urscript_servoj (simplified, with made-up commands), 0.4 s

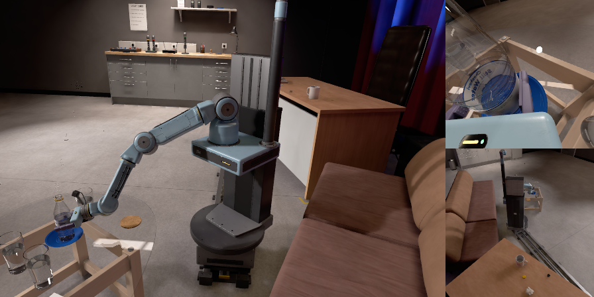R joints 34 109 31 45 158 59 -44, 751 -309 506, 82 -53 -21, -54 -84 0, 72. Torso joints 444. Base. Camera 1058 909 1290, -68 -62 -38, -68 73 3
servoj([0.5928, 1.9013, 0.5448, 0.7920, 2.7593, 1.0364, -0.7599])
rq_move(1)
set_torso([0.444])
set_base([0.000, 0.000, 0.0000])

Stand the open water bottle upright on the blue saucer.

servoj([0.6026, 1.8950, 0.5396, 0.8110, 2.7513, 1.0466, -0.7576])
set_base([0.000, 0.000, -0.0005])
